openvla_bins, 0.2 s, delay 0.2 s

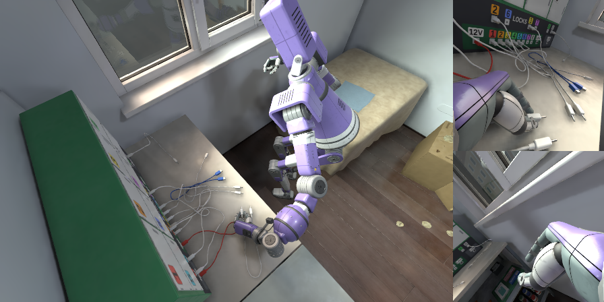R 260 -491 1341, -45 89 -11, -86 -40 33, 13, tips 15 27 124, 15 66 125, 6 44 74, -10 41 66. L 70 289 992, 1 -29 96, 100 -9 -3, 1, tips 15 -34 125, 16 -57 126, 6 -44 67, -10 -41 60. Base. Camera 1006, -7 -54 -84

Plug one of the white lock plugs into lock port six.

128 128 128 128 128 128 32 128 128 128 128 128 128 128 128 128 128 128 128 122 117 115 127 119 114 0 128 128 128 128 128 128 128 128 128 128 128 128 128 128 128
